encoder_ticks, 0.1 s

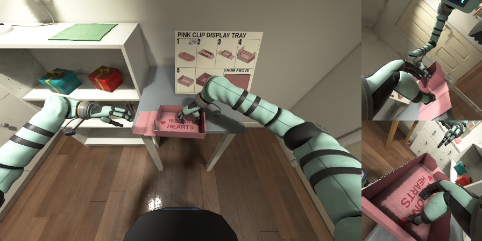R joints 72 39 -50 89 109 -84 -6, 537 -40 818, -1 -9 -100, 6 99 -9, 50, tips 13 8 105, 18 70 105, 4 71 105. L joints 33 60 -12 97 155 -82 -49, 482 220 884, 4 -60 -80, -5 80 -60, 47, tips 13 -9 105, 18 -68 105, 4 -69 105. Torso joints 161. Base. Head 0 39. Camera 200 1 1265, 61 0 -80, 0 -100 0
2868,2495,1474,3060,3285,1088,1975,50,13,8,105,18,70,105,4,71,105,2418,2735,1915,3152,3809,1116,1492,47,13,-9,105,18,-68,105,4,-69,105,161,0,0,2048,2049,2492

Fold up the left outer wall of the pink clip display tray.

2859,2490,1472,3053,3274,1095,1963,50,13,8,104,18,70,105,4,70,105,2422,2735,1912,3146,3811,1110,1495,40,13,-15,104,18,-64,105,4,-66,105,161,0,0,2048,2048,2492
